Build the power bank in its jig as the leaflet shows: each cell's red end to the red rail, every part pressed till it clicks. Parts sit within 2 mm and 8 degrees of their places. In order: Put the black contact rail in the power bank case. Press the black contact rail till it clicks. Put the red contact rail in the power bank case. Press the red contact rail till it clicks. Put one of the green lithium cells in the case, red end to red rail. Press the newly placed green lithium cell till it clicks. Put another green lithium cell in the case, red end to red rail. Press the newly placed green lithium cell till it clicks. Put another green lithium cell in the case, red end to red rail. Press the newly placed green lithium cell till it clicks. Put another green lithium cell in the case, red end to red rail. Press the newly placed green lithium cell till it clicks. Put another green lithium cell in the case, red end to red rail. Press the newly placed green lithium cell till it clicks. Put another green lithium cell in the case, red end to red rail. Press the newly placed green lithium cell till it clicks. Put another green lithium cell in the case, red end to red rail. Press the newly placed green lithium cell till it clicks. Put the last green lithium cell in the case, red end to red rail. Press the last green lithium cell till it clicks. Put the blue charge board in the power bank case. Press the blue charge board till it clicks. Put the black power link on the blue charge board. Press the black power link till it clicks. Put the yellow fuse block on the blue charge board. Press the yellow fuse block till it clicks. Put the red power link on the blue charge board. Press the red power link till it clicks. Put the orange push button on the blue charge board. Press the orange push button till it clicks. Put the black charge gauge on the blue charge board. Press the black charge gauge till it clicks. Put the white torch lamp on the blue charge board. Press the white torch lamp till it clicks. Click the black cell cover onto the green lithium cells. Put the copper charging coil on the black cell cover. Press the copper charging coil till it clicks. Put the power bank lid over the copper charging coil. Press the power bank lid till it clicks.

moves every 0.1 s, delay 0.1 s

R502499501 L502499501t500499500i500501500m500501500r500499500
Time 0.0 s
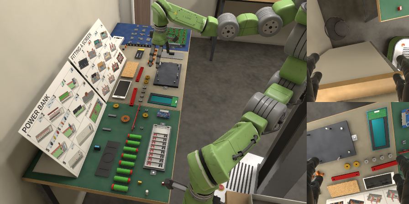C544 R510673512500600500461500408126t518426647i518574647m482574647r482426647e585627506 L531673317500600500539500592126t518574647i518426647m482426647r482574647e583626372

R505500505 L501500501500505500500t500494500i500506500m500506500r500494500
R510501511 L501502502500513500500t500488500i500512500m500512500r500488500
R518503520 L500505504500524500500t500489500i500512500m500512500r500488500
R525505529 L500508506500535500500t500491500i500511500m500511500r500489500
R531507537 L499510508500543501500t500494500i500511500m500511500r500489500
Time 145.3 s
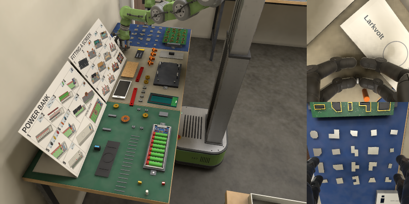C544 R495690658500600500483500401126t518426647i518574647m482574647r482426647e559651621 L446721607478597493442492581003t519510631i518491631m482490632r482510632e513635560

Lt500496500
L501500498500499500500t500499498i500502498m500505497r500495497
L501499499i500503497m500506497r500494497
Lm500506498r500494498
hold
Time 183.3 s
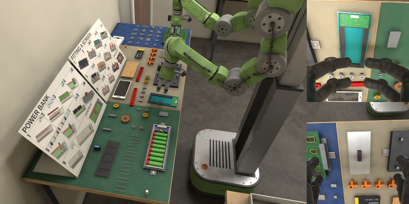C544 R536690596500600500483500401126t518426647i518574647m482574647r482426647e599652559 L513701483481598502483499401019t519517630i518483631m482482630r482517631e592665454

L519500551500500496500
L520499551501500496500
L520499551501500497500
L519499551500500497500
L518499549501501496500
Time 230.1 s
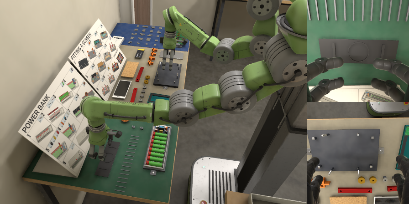C544 R523690531500600500485500401126t518426647i518574647m482574647r482426647e587652495 L450710395501600501482501402044t518530630i518470631m482470631r482530631e528641390

hold
hold
hold
hold
hold
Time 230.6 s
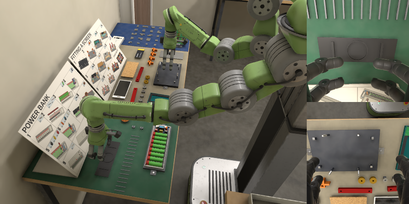C544 R523690531500600500485500401126t518426647i518574647m482574647r482426647e587652495 L450710394500600500482500402044t518530630i518470631m482470631r482530631e527640390

L502499501
hold
hold
hold
L505507499
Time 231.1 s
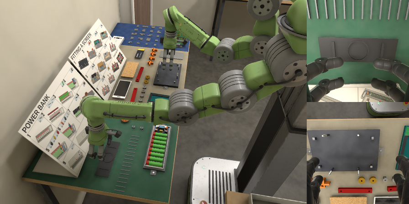C544 R523690531500600500485500401126t518426647i518574647m482574647r482426647e587652495 L450710395500600500482500402044t518530630i518470631m482470631r482530631e528641390

L509516498
L512524498
L511526498
L508523499
L504515500
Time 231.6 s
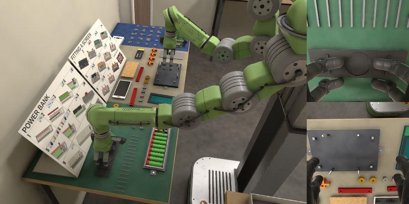C544 R523690531500600500485500401126t518426647i518574647m482574647r482426647e587652495 L455721394500600500482500402044t518530630i518470631m482470631r482530631e531645389

L502506500
L501501500
Li500499500
hold
Lt500495500i500503500m500503500r500497500
Lt500494500i500505500m500505500r500495500
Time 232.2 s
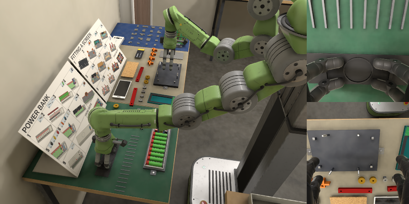C544 R523690531500600500485500401126t518426647i518574647m482574647r482426647e587652495 L455724394500600500482500402044t518530630i518471630m482470630r482530630e531645389

hold
Lt500502500i500505500m500505500r500495500
Li500505500m500505500r500495500
Lm500505500
L502500499t501500500i500501500m500501500r500499500
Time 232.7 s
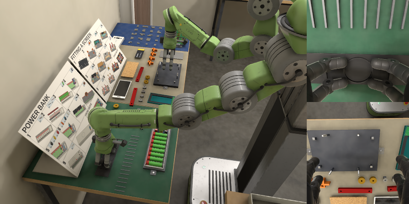C544 R523690531500600500485500401126t518426647i518574647m482574647r482426647e587652495 L455724394500600500482500402036t518528630i518476630m482476631r482524631e531645389

Lt500497499i500504498m500504498r500495498
Lt500494498i500508496m500508496r500491496
Lt500493498i500511495m500511495r500488495
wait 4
L501495499
L502489499
L502478500500500500500
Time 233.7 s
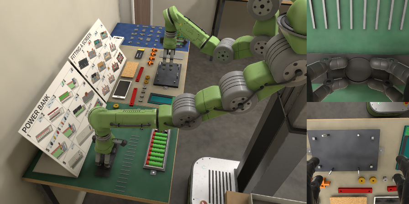C544 R523690531500600500485500401126t518426647i518574647m482574647r482426647e587652495 L455723394500600500482500402033t519525630i518477630m482477630r482525631e531645389

L506471501
L521473504
L538481507
L547490509
L549496510
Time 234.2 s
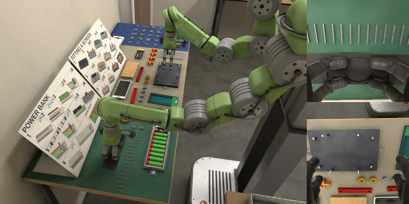C544 R523690531500600500485500401126t518426647i518574647m482574647r482426647e587652495 L466711396499600500482500402033t519525630i518477630m482477630r482525631e541652390

L550499510
L550500509500499499500
L550501510
L549501510
L547501509
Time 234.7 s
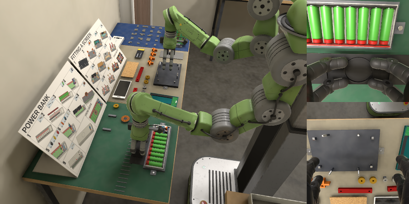C544 R523690531500600500485500401126t518426647i518574647m482574647r482426647e587652495 L492711402499600500483500401033t519525630i518477630m482477630r482525631e565663390

L542503508
L529507506
L515510502
L506507500
L502502500
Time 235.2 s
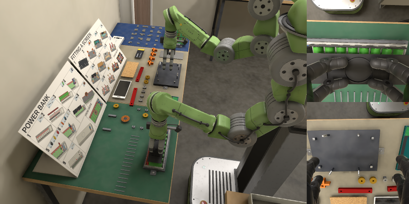C544 R523690531500600500485500401126t518426647i518574647m482574647r482426647e587652495 L508714405499600500483500401033t519525630i518477630m482477630r482525631e581667388

hold
hold
hold
hold
L501504500
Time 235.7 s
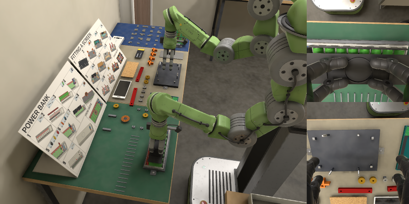C544 R523690531500600500485500401126t518426647i518574647m482574647r482426647e587652495 L508714405500600500483500401033t519525630i518477630m482477630r482525631e582667388

L500508500500501499500
L500508500
L500507499
hold
hold
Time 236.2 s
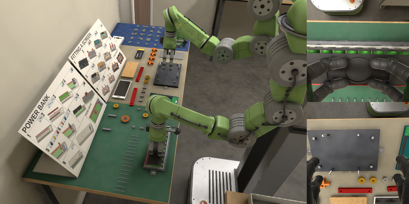C544 R523690531500600500485500401126t518426647i518574647m482574647r482426647e587652495 L508718405501600500482500402033t519525630i518477630m482477630r482525630e581668388

hold
L501500500
L501501500
L501503500
L501506500
L502509499500500500500
L502511499
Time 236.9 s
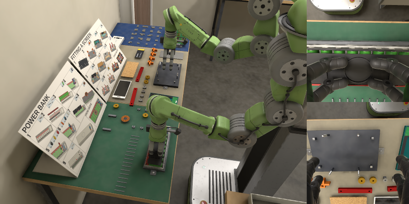C544 R524690531500600500485500401126t518426647i518574647m482574647r482426647e587652495 L508718405500600500482500402033t519525630i518477630m482477630r482525630e582668388

L502512499
hold
L502511499
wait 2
L502505499t500489496i500518492m500518492r500480492
L502500499
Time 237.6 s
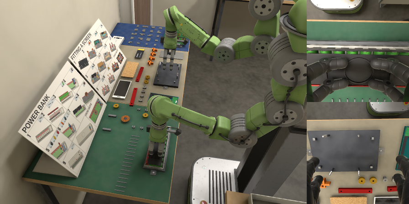C544 R524690531500600500485500401126t518426647i518574647m482574647r482426647e587652495 L508718405499600499482499402033t519526629i518477629m482477629r482525630e582668388

L502499499t500496499i500506498m500506498r500493498
Lt500501500i500500499m500499500r500501500
Lt500502500i500499500
Lt500503500i500498500m500498500r500503500
L501499500t500504500i500497500m500497500r500503500
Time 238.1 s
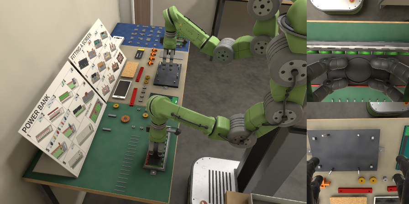C544 R523690531500600500485500401126t518426647i518574647m482574647r482426647e587652495 L508718405500600500482500402034t519527630i518476630m482477630r482526630e582668388

Li500496500m500497500r500503500
Li500496500m500496500
Lm500496500
Li500498500r500501500
hold
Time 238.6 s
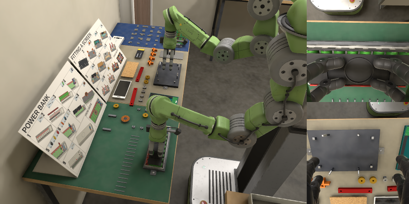C544 R523690531500600500485500401126t518426647i518574647m482574647r482426647e587652495 L508718405500600500482500402042t519530630i518472630m482472630r482529630e582668388

Li500499501
Lm500499501r500501501
Lt499500501
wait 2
L501491500
L499483502
L488482514
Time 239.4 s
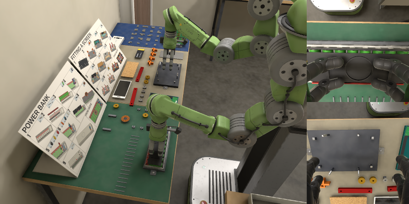C544 R523690531500600500485500401126t518426647i518574647m482574647r482426647e587652495 L508715405500600500482500402044t518530631i518470631m482470631r482530631e582667388

L475486528t500497500i500503500m500503500r500497500
L468492537t500496498i500505498m500506498r500494498
L465497541t500497500i500502500m500502500r500498500
L465498541t500496499i500506498m500506498r500494498
L465498541501499501500t500493498i500511496m500511496r500489496
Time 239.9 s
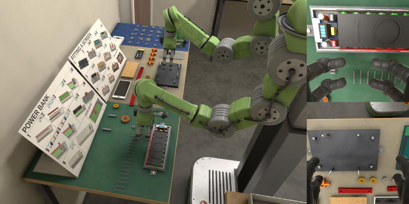C544 R523690531500600500485500401126t518426647i518574647m482574647r482426647e587652495 L493711422501600499482499402037t518527630i518474630m482474630r482526630e566663395

L466499541t500501501i500499501m500499501r500501501
L466499540t500503501
L466499539
L469501536
L478505525r500501500
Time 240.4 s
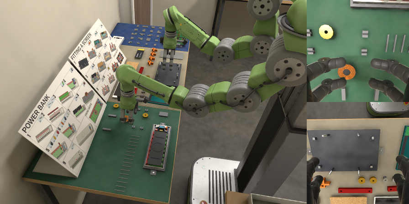C544 R523690531500600500485500401126t518426647i518574647m482574647r482426647e587652495 L475711442501600499483499401036t518526630i518474630m482474631r482526631e544651409

L488507514
L496505505
hold
hold
hold
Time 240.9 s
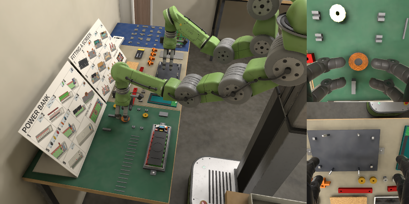C544 R523690531500600500485500401126t518426647i518574647m482574647r482426647e587652495 L469713450500600500483500401038t518527630i518474631m482473631r482527631e537644415

hold
hold
L500500498
hold
hold
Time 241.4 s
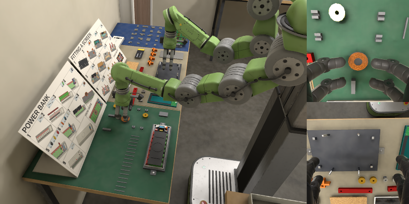C544 R523690531500600500485500401126t518426647i518574647m482574647r482426647e587652495 L468714450500600500483500401038t518527630i518474631m482473631r482527631e537644414

hold
L501505499
L501511499
L501515499
L500517499
L501514499
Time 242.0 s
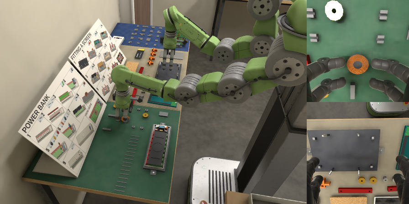C544 R523690531500600500485500401126t518426647i518574647m482574647r482426647e587652495 L468718450500600500483500401038t518527630i518474631m482473631r482527631e536644415

L501509499
L501505499
L501500499
hold
hold
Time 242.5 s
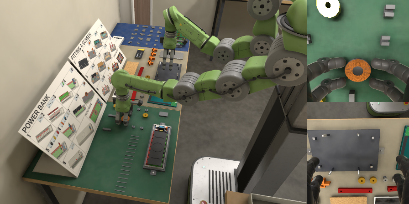C544 R523690531500600500485500401126t518426647i518574647m482574647r482426647e587652495 L468723450500600500483500401038t518527630i518474631m482473631r482527631e535643415

hold
Lt500494500i500505500m500505500r500495500
hold
Li500505500m500505500r500495500
Li500505500m500505500r500495500
Lt500503500i500505500m500505500r500495500
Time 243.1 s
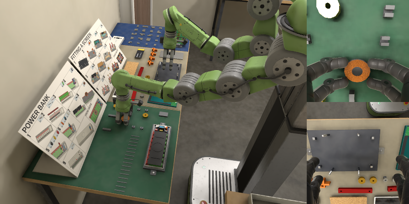C544 R523690531500600500485500401126t518426647i518574647m482574647r482426647e587652495 L468723449500600500483500401028t518521630i518478631m482478631r482522631e536643415

Li500501500m500501500r500499500
Lt500500499i500503498m500504498r500496498
Lt500496498i500506496m500507496r500492496
Lt500495498i500508496m500509495r500490495
hold
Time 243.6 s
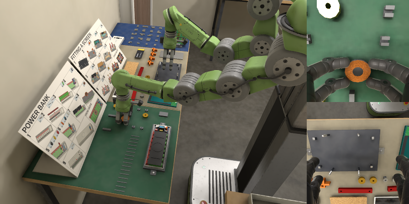C544 R523690531500600500485500401126t518426647i518574647m482574647r482426647e587652495 L468723450500600500483500401026t518522630i518480630m482480631r482522631e536643415

hold
hold
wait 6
L501493499
L502486498
L505478495
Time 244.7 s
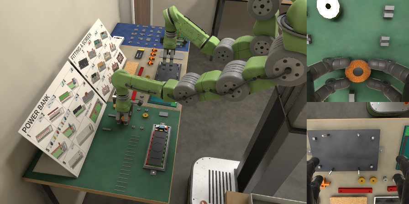C544 R523690531500600500485500401126t518426647i518574647m482574647r482426647e587652495 L468723449500600500483500401026t518522630i518480630m482480630r482522631e536643415

L510474489
L520478477
L530487466
L535495460
L535499460
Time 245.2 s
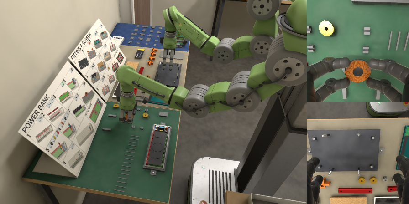C544 R523690531500600500485500401126t518426647i518574647m482574647r482426647e587652495 L476711441499600500483500401026t518522630i518480630m482480630r482522631e547654407

L535501460
L535501460
L535501460
L535501460
L534501462
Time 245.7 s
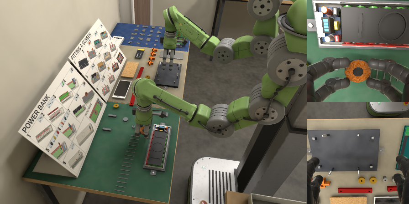C544 R523690531500600500485500401126t518426647i518574647m482574647r482426647e587652495 L493711422499600501483500401026t518522630i518480630m482480630r482522631e567664395

L531503465
L522507476
L512510487
L505507494t500496498m500507497
hold
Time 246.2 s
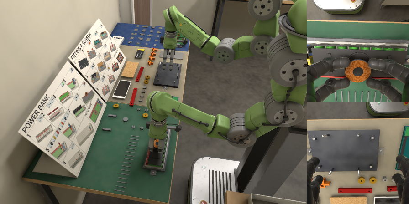C544 R523690531500600500485500401126t518426647i518574647m482574647r482426647e587652495 L508714405500600500483500401026t518522630i518480630m482480630r482522631e581667388

hold
hold
L502502500498500500500
L502505500497501501500
L501507500
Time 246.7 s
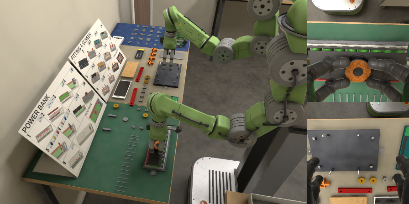C544 R523690531500600500485500401126t518426647i518574647m482574647r482426647e587652495 L508715404500600499483499401026t518522630i518480630m482480630r482522631e582667388

L501507500499500501500
L501505500
hold
hold
Lt500497498i500506498m500506498r500492496
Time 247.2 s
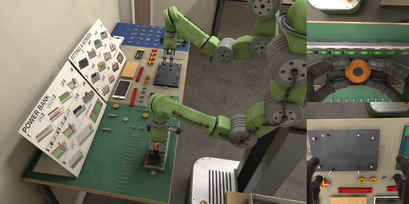C544 R523690531500600500485500401126t518426647i518574647m482574647r482426647e587652495 L508717404499600497483496402026t518522630i518480630m482480630r482522631e583668388

Lt500499500i500502500m500502500r500497499
Lt500501500i500499500m500499500r500501500
Lt500502500
Lt500503500i500497500m500497500r500502500
Lt500503500i500496500m500496500r500503500
Li500495500m500495500r500505500
Lr500505500
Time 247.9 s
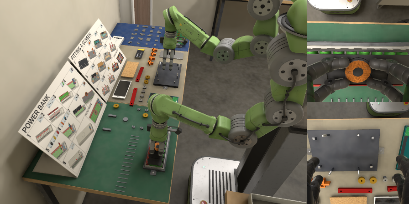C544 R523690531500600500485500401126t518426647i518574647m482574647r482426647e587652495 L508717404499600497483496402030t518525630i518479630m482478630r482523631e583668388

Li500497501m500496501r500504501
hold
L500499500i500500501r500500501
L501497500i500501500r500499500
L500495500t500496501i500503500m500501501r500496499
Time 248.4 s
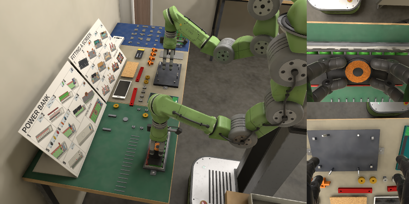C544 R523690531500600500485500401126t518426647i518574647m482574647r482426647e587652495 L508717404499600497483497402036t518526630i518475631m482475630r482528632e583668388

L496496500501500500500t500495501i500505500m500508500r500491499
L492498501502500499500i500505500m500510500r500494499
L490499501502501499500t500497500i500505500m500505500r500494499
L490499501502500500500i500505500m500504500r500495500
L494499500t500498500
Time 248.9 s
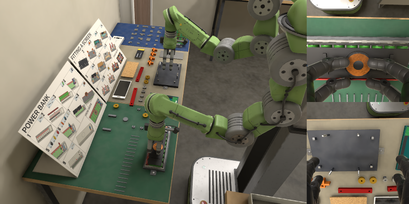C544 R523690531500600500485500401126t518426647i518574647m482574647r482426647e587652495 L505716405500600499482499402025t518521631i518480631m482482631r482520631e579667389

L499500500501500500500t500497500r500497500
L501501500t500496500
L501503500t500497498i500506497m500506497r500494497
L501505499t500499500i500501500m500501500r500499500
L501507499t500499500i500499500r500501500
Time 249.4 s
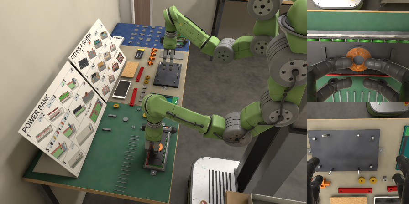C544 R523690531500600500485500401126t518426647i518574647m482574647r482426647e587652495 L503717405500600500482500402017t518517631i518484631m482484631r482516631e578667389

L501507500
L501509500t500500502i500497502
L501509500i500497503m500499500
L501509500t501501503i500496504
Lt501501504
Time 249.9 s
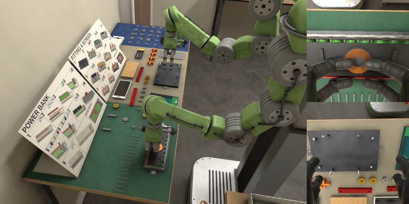C544 R524690531500600500485500401126t518426647i518574647m482574647r482426647e587652495 L503718405500600500482500402014t518515628i518486628m482485631r482516630e577667389

Li500496505
Lt500501502i500499502m500502499r500498499
Lt500499501i500502501m500506498r500495498
L502508500t500497500i500505499m500508496r500492496
L502501499
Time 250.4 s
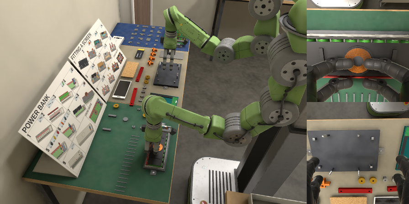C544 R524690531500600500485500401126t518426647i518574647m482574647r482426647e587652495 L503718405500600500482500402014t519515628i518486628m482486630r482514629e577668389

L502494499r500496498
L502485500t500500502i500500501m500499501r500501501
L502477500500501501500t500503502i500495503m500494503r500506503
L504469502500505500500t500505502i500492503m500491504r500509504
L505463505500512500500m500492503r500508503
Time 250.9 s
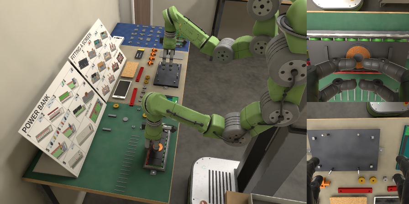C544 R523690531500600500485500401126t518426647i518574647m482574647r482426647e587652495 L503713405500600500482500402009t519513629i518489628m482490628r482510628e577667389

L508472511500526500500i500496501
L511485516500539499500
L514493519500546499500t500501500
L515497519500547500500
L514499518500545500500
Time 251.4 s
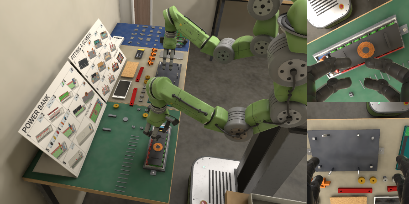C544 R523690531500600500485500401126t518426647i518574647m482574647r482426647e587652495 L508701412500600500433500425019t519518630i518483630m482482631r482518631e579661390

L513499517500541500500
L510499513501531500500
L507500508501521500500
L504500503500511500500
hold
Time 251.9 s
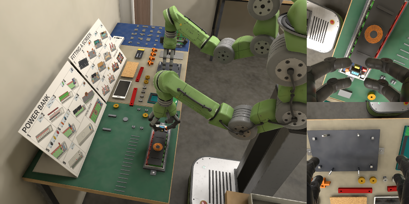C544 R523690531500600500485500401126t518426647i518574647m482574647r482426647e587652495 L514701420500600500402500482020t519518630i518482630m482482631r482518631e582659390

hold
Lm500499500
Lt500506506i500493506m500493506r500506506
Lt500520514i500476515m500476515r500523515
Lt500540517i500457517m500457517r500543517
Lt500545510i500453509m500453509r500548509
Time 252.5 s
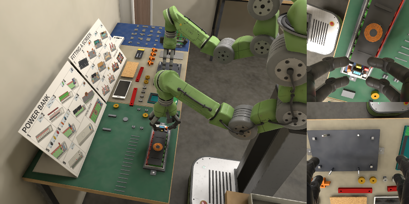C544 R523690531500600500485500401126t518426647i518574647m482574647r482426647e587652495 L514701420500600500401500485027t519522634i518479634m482478634r482521634e582659390

Lt499534502r500533501
Lt499518498i500483498m500484497r500516497
Li500494499
Lt500502499
Lt500495500i500503500m500503500r500497500
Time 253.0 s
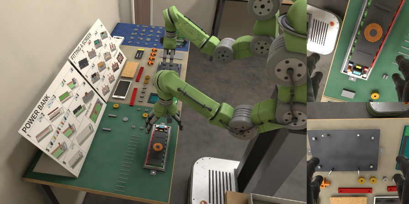C544 R523690531500600500485500401126t518426647i518574647m482574647r482426647e587652495 L514701420500600500401500485126t518574647i518426647m482427647r482573646e582659390

Lt500489500i500509500m500509500r500491500
Lt500488500i500512500m500512500r500488500
Lt500490500i500511500m500511500r500488500
Lt500494500i500511500m500511500r500488500
Lt500495500i500504500m500505500r500495500
Lt500496500i500504500m500505500r500495500
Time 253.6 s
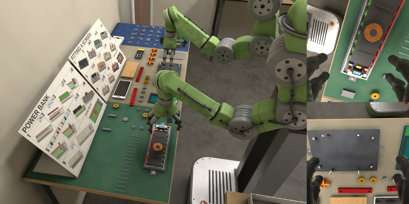C544 R523690531500600500485500401126t518426647i518574647m482574647r482426647e587652495 L514701420500600500401500485102t518559647i518441647m482441647r482558647e582659390

Lt501500500i500501500m500502500r500498500
Lt500495501i500517500m500517500r500482500
Lt500501500i500501500m500502500r500499500
Lt500498500i500503500m500503500r500498500
Lt500499499i500495500m500493500r500508500
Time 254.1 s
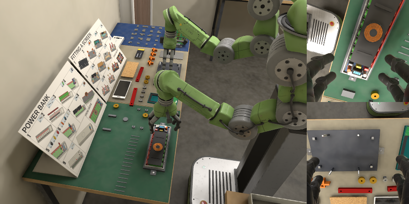C544 R523690531500600500485500401126t518426647i518574647m482574647r482426647e587652495 L514701420500600500401500485087t519554648i518451647m482452647r482546647e582659390

hold
hold
hold
B502497499
B505491496
